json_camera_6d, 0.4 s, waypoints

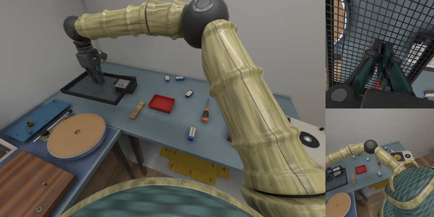R -334 -148 667, 0 70 71, 30 -68 67, 6. Base. Head 3 46. Camera 568, 0 -70 -72
{"arm": {"position": [-0.334, -0.148, 0.667], "rotation": [-0.955, -0.209, 0.210, 0.297, -0.680, 0.670], "gripper": 0.006}, "base": [0.000, 0.000, 0.000], "head": [0.058, 0.802]}

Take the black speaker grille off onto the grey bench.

{"arm": {"position": [-0.345, -0.143, 0.675], "rotation": [-0.954, -0.213, 0.212, 0.301, -0.684, 0.665], "gripper": 0.000}, "base": [0.000, 0.000, 0.000], "head": [0.057, 0.802]}
